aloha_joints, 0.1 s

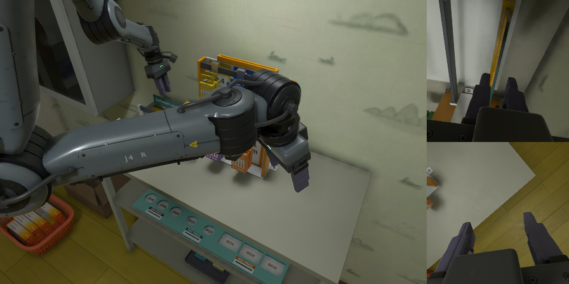R joints -22 -4 10 121 -19 -78 9, 366 -270 323, 34 0 -94, -1 -100 0, 68. L joints 16 -3 63 62 13 -73 48, 350 476 125, 13 -21 -97, 86 51 0, 22. Torso joints 738. Base. Camera 48 -568 753, 34 68 -65, 89 -46 -1
[0.283, -0.055, 1.104, 1.074, 0.219, -1.281, 0.835, 0.24, -0.392, -0.074, 0.180, 2.119, -0.340, -1.365, 0.157, 0.73, 0.738, 0.000, 0.000, 0.000]

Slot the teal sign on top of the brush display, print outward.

[0.295, -0.036, 1.123, 1.002, 0.205, -1.229, 0.835, 0.24, -0.392, -0.074, 0.179, 2.119, -0.340, -1.365, 0.157, 0.73, 0.738, 0.000, 0.000, 0.000]
